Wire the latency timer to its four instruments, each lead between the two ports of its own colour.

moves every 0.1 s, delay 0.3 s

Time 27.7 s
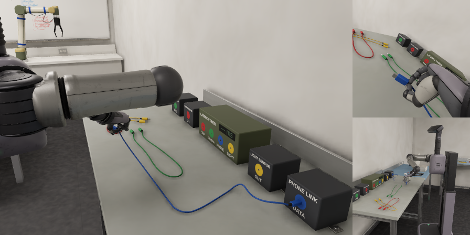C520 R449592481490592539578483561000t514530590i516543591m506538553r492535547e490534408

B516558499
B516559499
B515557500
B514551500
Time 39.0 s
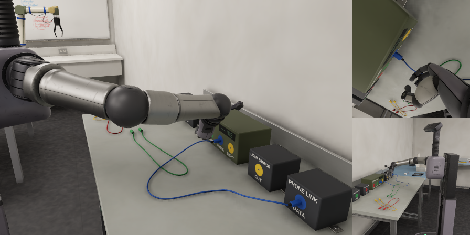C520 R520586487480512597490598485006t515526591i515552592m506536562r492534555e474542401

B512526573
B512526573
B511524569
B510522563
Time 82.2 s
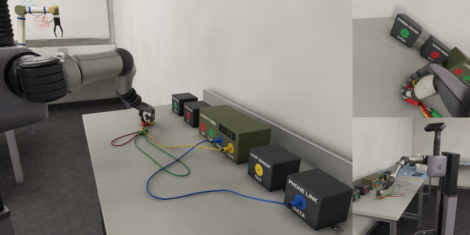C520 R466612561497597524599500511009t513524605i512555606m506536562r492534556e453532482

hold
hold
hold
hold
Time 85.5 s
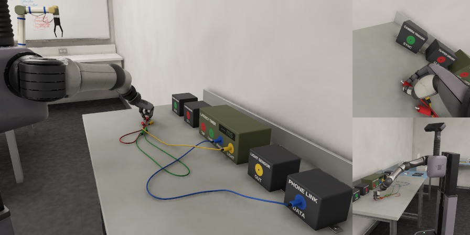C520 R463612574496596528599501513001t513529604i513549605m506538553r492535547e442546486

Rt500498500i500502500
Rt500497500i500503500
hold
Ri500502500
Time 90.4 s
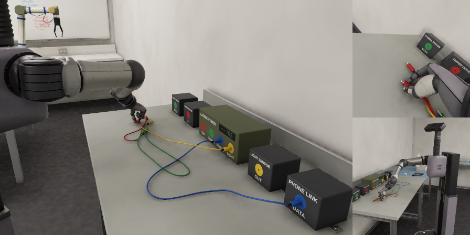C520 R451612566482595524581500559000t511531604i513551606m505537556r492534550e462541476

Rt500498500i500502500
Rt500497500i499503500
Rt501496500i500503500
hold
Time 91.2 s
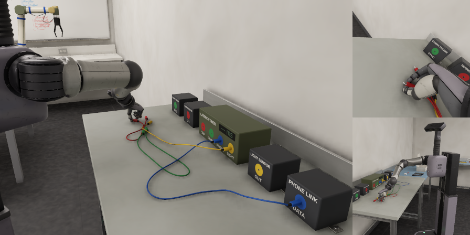C520 R448612568481595524577499564006t512528604i513555606m505537556r492534550e461541476

R499493500
R499485499t499497501
R503478495t500499500m500500502r500500502
R507473490t501500500m500501503r500500503
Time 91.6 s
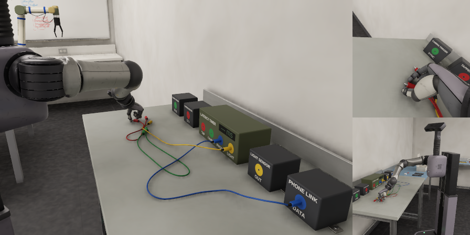C520 R448612568481595524577500564009t512525604i513556605m505537556r492534550e461541476

R513473484m500501503r500500504
R516475479i500499500m500501503r500500503
R516479479m500500502r500500502
R513484482
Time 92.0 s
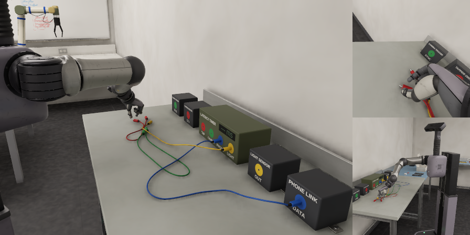C520 R450605566481595524577499564010t512524604i513556605m505537559r492534553e465536474

R508490489m500500501r500500501
Rm500500501
R501498498
hold
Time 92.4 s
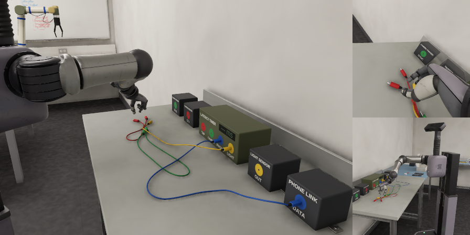C520 R455599560481595524577499564010t512524604i513555605m505537561r492534555e471531468

Rm500499501
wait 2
Rt500499501i499502501
Rt500492502i499510502
Rt500480502i499522501
Rt500471499i500528498
Rt501473497i501524497
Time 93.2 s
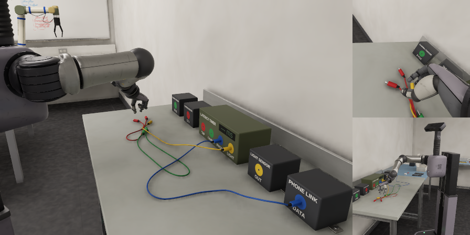C520 R455599560481595524577499564011t512523605i513556606m505536562r492534555e471531468

hold
hold
hold
hold
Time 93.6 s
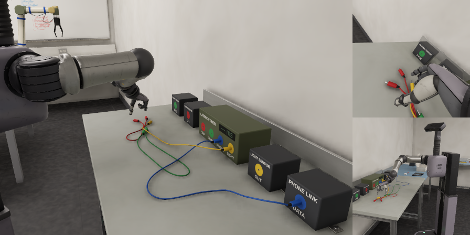C520 R455599560481595524577499564055t512494604i513586605m505536562r492534556e471531468

B502500500
B511502500
B525506500
B538509500
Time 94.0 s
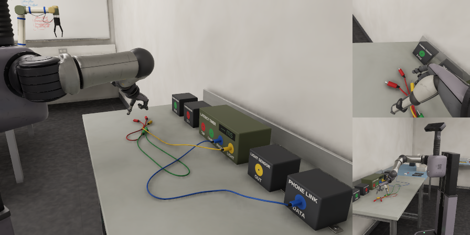C520 R455598560481595524577499564061t513489603i513589604m505536562r492534556e471531468

B543510500
B538508500
B523505500
hold
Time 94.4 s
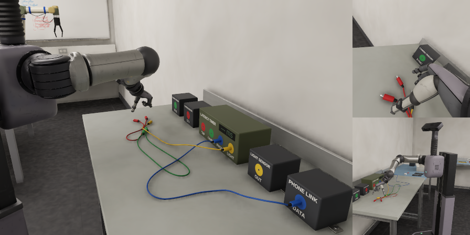C520 R462599573481595524577499564061t513489603i513589604m505536562r492534556e477531481

hold
hold
hold
hold
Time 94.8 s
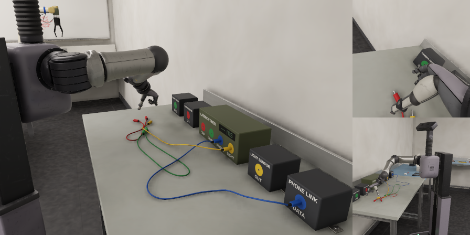C520 R464598578481595524577499564061t513489603i513589604m505536562r492534556e480530486

hold
hold
R498498499500500500500
R499499499
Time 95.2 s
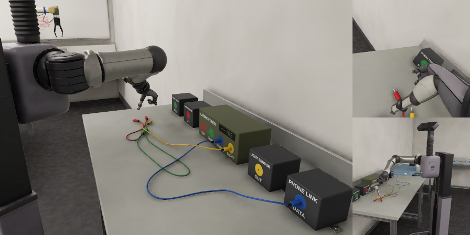C520 R465599578481595524577500564061t513489603i513589604m505536562r492534556e480531486

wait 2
R499499500
R499499499500501500500t500509500i500490499
R499500497500504500500t500514496i500484491
R499500495500506499500t500516489i500484488
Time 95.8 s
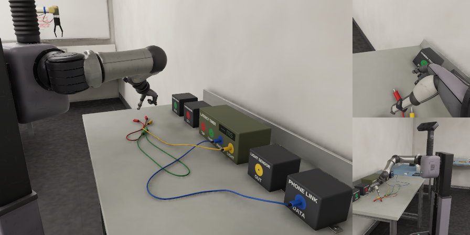C520 R465599578481595524577500564061t513489603i513589604m505536562r492534556e480531486

R499500493499507499500t500513488i500489489
R499500493499508499500t500511491i500490495
R499501493499508499500t501511496i501490498
R499501493499508500500t501509498i502489499
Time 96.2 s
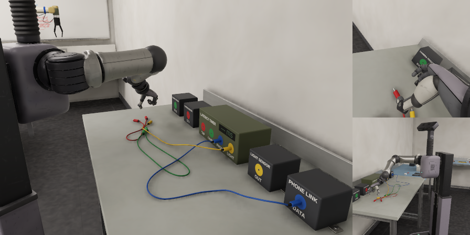C520 R465599577482595525580499560033t513507595i513570593m505536562r492534556e480531486

R499501493499508500500t501510499i501495500
R500500493499508500500i500495500
R500500493499508499500t499498499i500498499
R500501492499508499500t500496500i500498500
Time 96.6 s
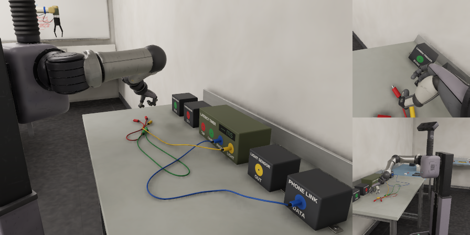C520 R465599575485596525585500552016t514519591i515558591m505536562r492534556e480530486

R499501492499508499500t500500501
R499501492499508499500t501503500
R500501493499508499500t500504500
R500501493499508500500t500502499i500497499
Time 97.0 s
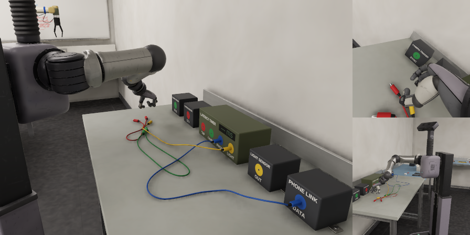C520 R465600572488596525590500544014t514519591i514556591m505536562r492534556e479530487

R500501493499508500500t500506498i501493497m500500498r500500498
R499501493499509500500t500501499i500498499m500501500r500501500
R499500493500509500500t500500501i499503501m500500501r500500501
R499500493499508499500i499504502r500500501
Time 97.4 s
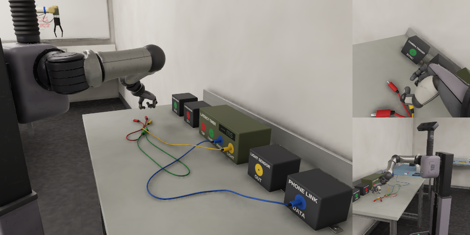C520 R465600570490596525593500536008t514524590i515553591m505536562r492534555e479530487

R499500493499507499500t500499501
R499500494499506500500
hold
R499500498500502500500
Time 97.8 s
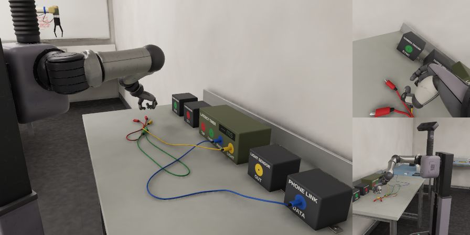C520 R465601568493597525596500527009t514524591i514555592m505536563r492534556e478530488

hold
hold
hold
R498508504500499500500
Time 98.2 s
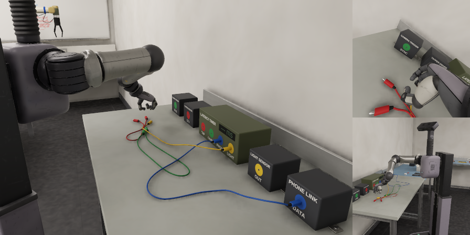C520 R465601567494597525597500524009t514524591i514555592m505536563r492534556e478530488

R497516508
R496524511500498500500
R496527511
R497525508e492519506
R498522504500499500500
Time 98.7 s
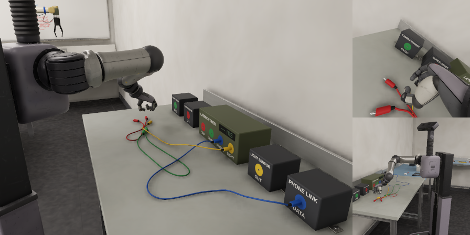C520 R465604568494597525597500524009t514524591i514555592m505536563r492534556e476533490

R499518501
R499515501t500504500i500496500
R499511500t501505500i501495500
Ri501495500
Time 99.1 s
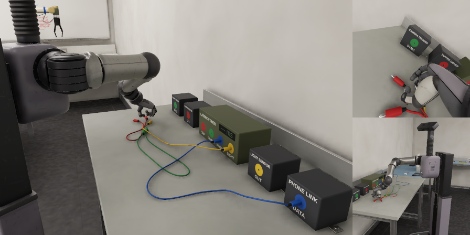C520 R464612571493597525597500526009t514524591i514555592m505536563r492534556e474538492

Rt500502500i501495500
Rt500501500i501495500
Ri500495500
Rt500503500i500495500
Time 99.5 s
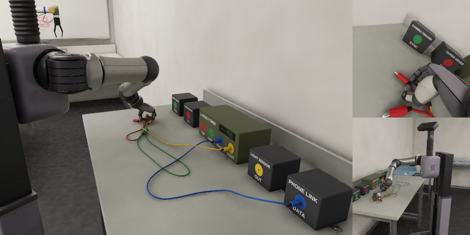C520 R464616571493597525597500526003t515528591i515550592m505536563r492534556e473540492

Rt500504500i500499500
Rt500501499i500498499
Rt500505497i501494496m500500499r500500499
Rt501509495i502490494m500500497r500500497
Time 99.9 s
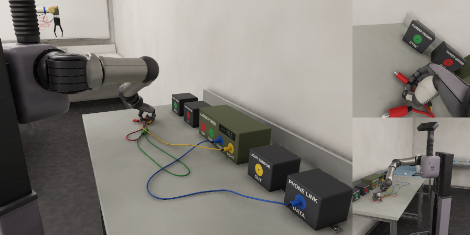C520 R464616571493597525597500526000t515529591i516545593m505536563r492534556e473540492

Rt501511494i502489493
R499498500m500500497
R499492500m500500497r500500498
R499484499t502510495r500500498
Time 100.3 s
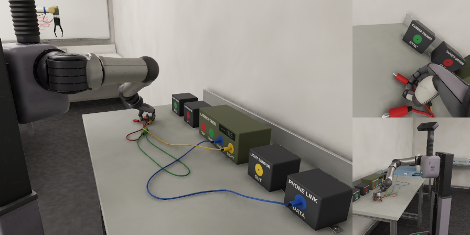C520 R464616571493597525597500526000t514530590i516544592m506536561r492534554e473540492

R500475498i501490494m500500497r500500498
R502468495r500500498
R506462488500504501500
R512459479499509502500m500500498r500500498
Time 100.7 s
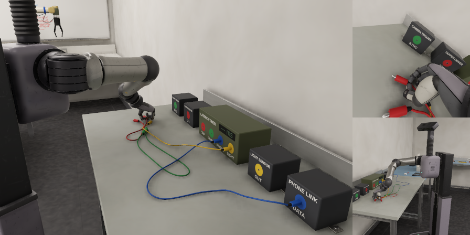C520 R464613571493597525597500526000t514531590i517544592m506536557r492534551e474538492

R518467469497518506500
R523479461496527509500e520489477
R526490456496533511500m500501498r500501499e520498476
R528495453496536512500e521503473
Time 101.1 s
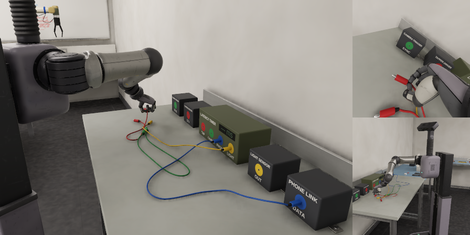C520 R467601567493597525598502521000t514531590i516544592m506536555r492534549e479530487

R528497452498537513500e521502470
R528498452499538513500e521502467
R527498452501538513500r500501499e521503463
R527498452502538512500
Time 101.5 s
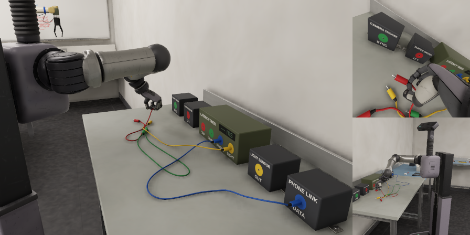C520 R476598553490597524598514485000t514531590i516544592m506537553r492535548e486529478

R527498452503538512500
R527498452504539512500
R526498452506539511500
R526499452508538510500
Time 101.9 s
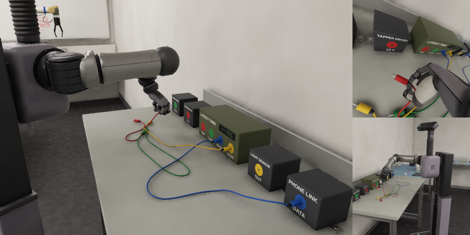C520 R485597538487594531580528446000t514531590i516544592m506537553r492536547e493530466

R526501455508536509500
R525504460508533508500
R525511473506525505500
R525519486504517503500
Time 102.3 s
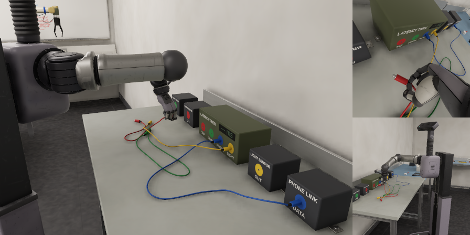C520 R494597522492590542546541421000t514531590i516544592m506537553r492536547e497531449

R524523497
R521523503
R518517505
R514510505
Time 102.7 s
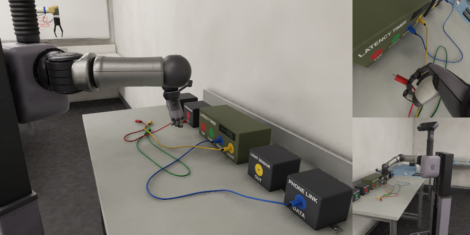C520 R503601514499587550521549415000t514531590i516544592m506537553r492536547e498533441

hold
R504500502
hold
hold
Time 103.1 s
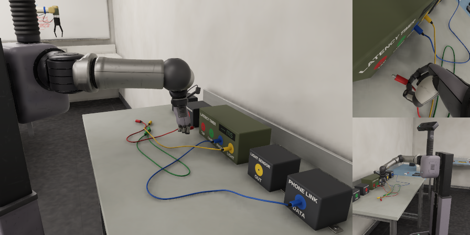C520 R509606515499587550519549415000t514531590i516544592m506537553r492536547e498535444

hold
hold
hold
R503499502501504499500
R507498503501508499500e500503503
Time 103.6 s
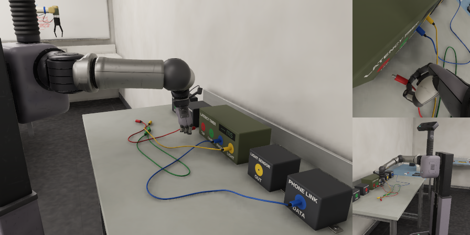C520 R509606516499587550519549415000t514531590i516544592m506537553r492536547e498535444

R510498505501511498500e499504505
R512497505501512498500
R511498505501509498500
R510499504
R509499504
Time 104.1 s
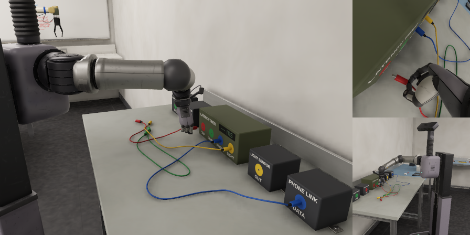C520 R512606517504586551513550414000t514531590i516544592m506537553r492536547e497536445

R508499503500501500500
hold
R503499501
hold
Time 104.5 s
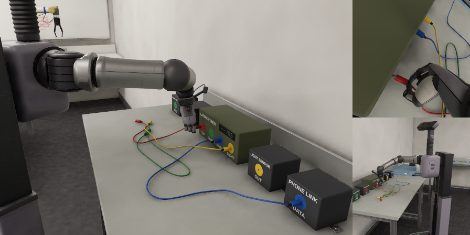C520 R516606518509586551508550414000t514531590i516544592m506537553r492536547e497536447

hold
hold
hold
R503499502
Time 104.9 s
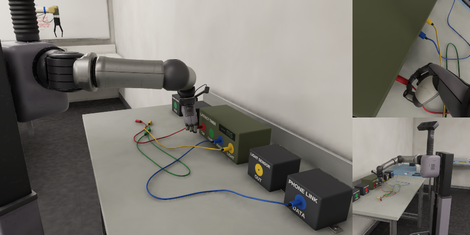C520 R517606518509586551507550414000t513531590i516544592m506537553r492536547e497536447

R505499502
R507499503
R508499503
R509499504
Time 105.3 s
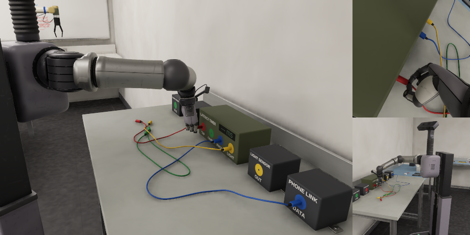C520 R517606519509586551507550414000t513531590i516544592m506537553r492536547e497536448

R510499504
R511500505501499500500
R510499505
R510499504501500499500
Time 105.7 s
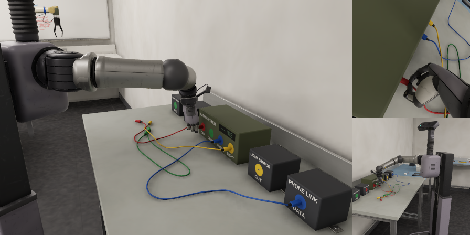C520 R519606519509586550507550414000t512531590i516544592m506537553r492536547e497536449

R508498503
R505499502
R501499501
R498498500
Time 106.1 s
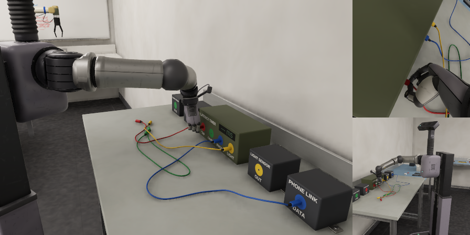C520 R519606519508586551508550414000t511532589i516545592m506537553r492536547e497537449

R495498499
hold
R496498499
hold
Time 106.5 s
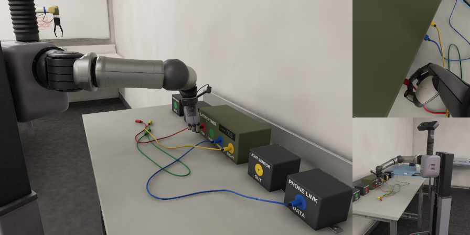C520 R519606519509585551508551414000t512532590i516545592m506537553r492536547e497536448

Rt503508496i502490494
Rt503510495i502489493
hold
hold
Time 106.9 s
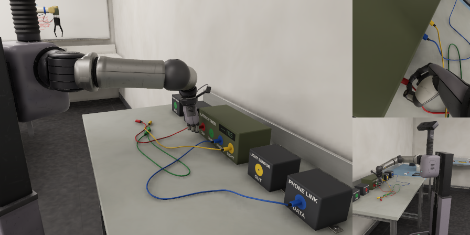C520 R518606519509585551508551414000t513531590i516544592m506537553r492536547e497536448

Rt502509496i502491494m500500501
Rt502503498i501498497m500500504r500499503
Rt501497500i499506499m500500505r500498507
Rt501495500i499509499m500499508r500499506
Rt501495500i499509500r500500505
Ri499505501r500500503
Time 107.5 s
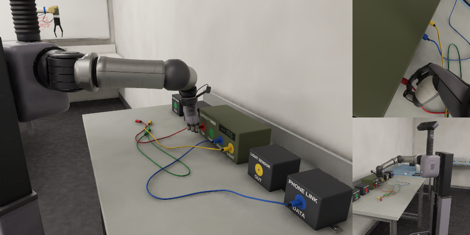C520 R518606519509585551508551414000t514530590i516546591m506537556r492534550e497536448

hold
hold
R499496497i500499500
R499488493
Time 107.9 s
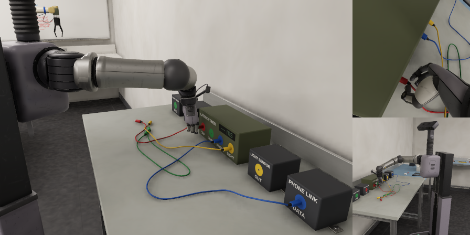C520 R518606519509585551508551414007t515525590i515554592m506536562r492534555e497536448

R496478489
R489468488
R478462490499498500500t500498501i500502500
R468458495498493500500
R463465504497485498500
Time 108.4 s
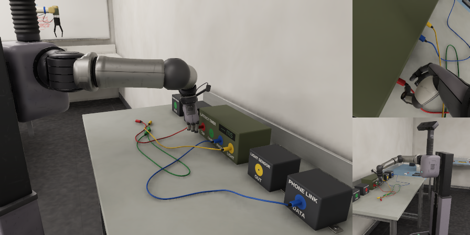C520 R517602517509585551508551414007t515525590i515553592m506536562r492534556e498534444

R464478514495474496500
R467492522494466495500
R471501526493461494500e498501525
R472505527493460493500e497501526
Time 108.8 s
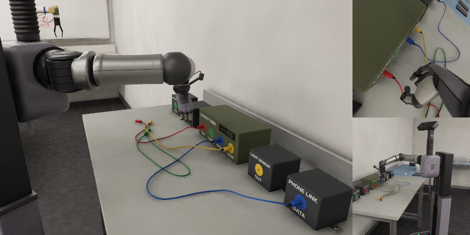C520 R508590516505586550517549414010t515523591i515555592m506536562r492534556e498529442

R473507528494459491500e496501527
R472507528496459491500e495499526
R472507529497459491500e495500524
R472507528499460491500
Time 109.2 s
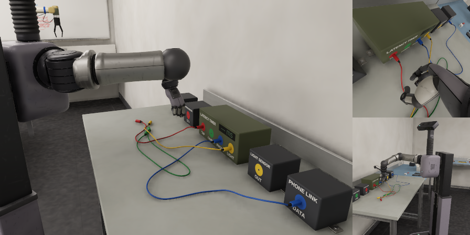C520 R498590523491590543554540426010t515523591i515555592m506536562r492534556e497529451

R472507528500460490500
R472507528501460490500
R471507528502460490500
R472506528503460491500
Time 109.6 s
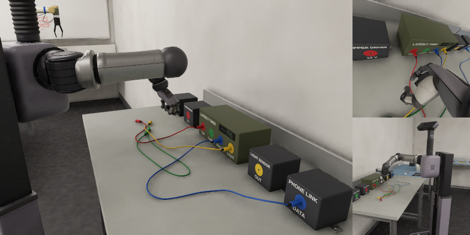C520 R489592533483593534585531458010t515523591i515555592m506536562r492534556e495528458

R472507528504460491500
R472507528505460492500e497505509
R472507527506460492500
R472507527507460493500
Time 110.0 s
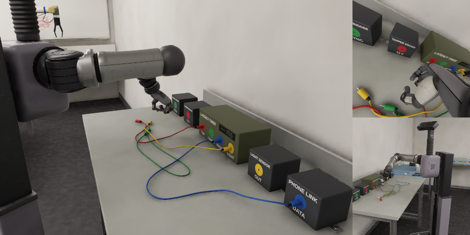C520 R480595541480594527598521500010t515523591i515555592m506536562r492534556e494528463

R472507527508461494500
R473507526508462495500
R474507525508465496500
R478505521507470498500
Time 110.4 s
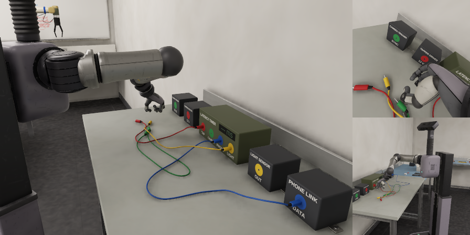C520 R472598550477594523589511544010t515523591i515555592m506536562r492534556e493530465

R484504516506477499500e499506504
R489502510504485499500
hold
hold
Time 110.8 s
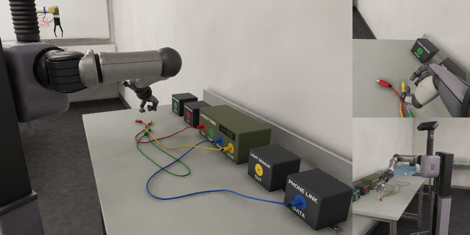C520 R464600558472594521566503575010t515523591i515555592m506536562r492534556e492531468

R498499501501499500500
hold
hold
hold
